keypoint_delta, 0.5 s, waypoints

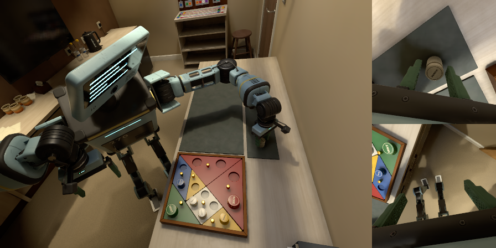R -369 494 271, 0 100 0, -87 0 -49, 110. L 242 724 544, 0 100 0, -84 0 -54, 47. Base. Camera 767, -12 70 70, 98 17 0

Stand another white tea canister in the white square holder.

R500500501 L498504501525500512483500484 B500500500
